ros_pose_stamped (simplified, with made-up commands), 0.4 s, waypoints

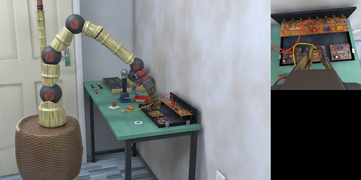R 666 3 86, 46 8 -88, 16 -99 0, 20. Base. Camera 343 -1860 707, 10 96 -27, 99 -10 0
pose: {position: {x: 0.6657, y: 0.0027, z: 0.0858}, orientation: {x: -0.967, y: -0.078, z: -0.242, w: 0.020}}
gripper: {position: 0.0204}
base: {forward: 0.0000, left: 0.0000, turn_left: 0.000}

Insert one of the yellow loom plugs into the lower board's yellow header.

pose: {position: {x: 0.6636, y: 0.0035, z: 0.0659}, orientation: {x: -0.966, y: -0.080, z: -0.245, w: 0.014}}
gripper: {position: 0.0004}
